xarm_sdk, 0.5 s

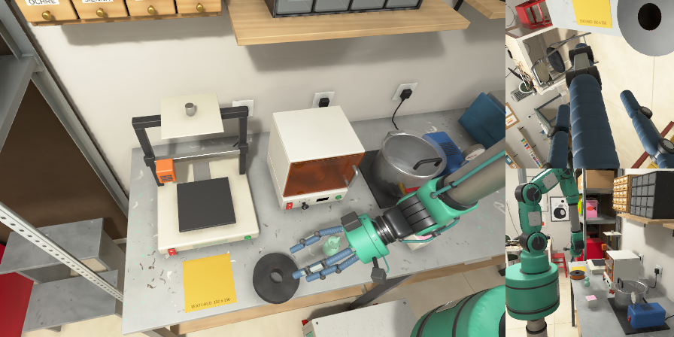R 308 413 210, -5 82 -57, 52 -47 -72, 76. Camera 119 601 910, 58 -15 -80, -20 -98 4
arm.set_servo_cartesian([307.7, 413.0, 209.6, -128.7, -23.5, 21.5])
arm.set_gripper_position(506)

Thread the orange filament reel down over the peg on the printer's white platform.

arm.set_servo_cartesian([295.4, 422.8, 113.4, -133.0, -14.9, 13.6])
